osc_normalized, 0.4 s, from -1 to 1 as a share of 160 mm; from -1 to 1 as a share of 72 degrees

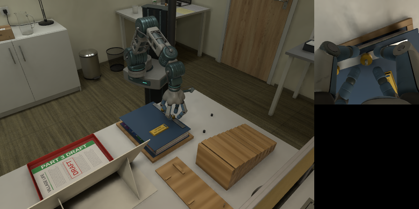R 413 427 846, 0 -1 -100, 100 4 0, 44, tips 0 -32 157, 31 0 157, 0 32 158, -32 0 158. Base. Camera 1258 832 1597, -69 -41 -59, -51 86 -1

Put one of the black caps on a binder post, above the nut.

[-0.061, 0.297, 0.149, 0.000, 0.000, 0.000, 0.58, 0.000, 0.030, -0.006, -0.041, 0.000, -0.009, 0.000, -0.045, -0.015, 0.048, 0.000, -0.016, 0.000, 0.000, 0.000]
